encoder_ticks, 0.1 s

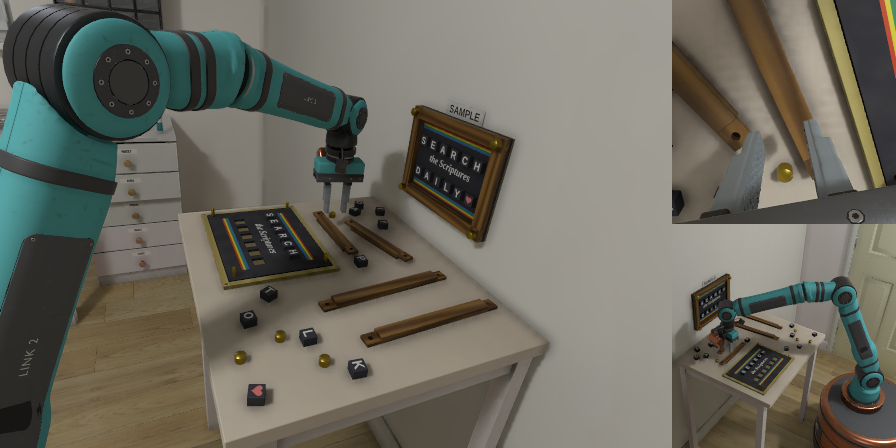R joints -47 22 85 0 74 -45, 610 584 838, 0 0 -100, -100 -4 0, 32. Camera 390 -291 1246, 22 87 -45, 97 -20 9
1516,2293,3012,2048,2888,1531,32

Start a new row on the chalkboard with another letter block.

1511,2374,2888,2044,2928,1577,32
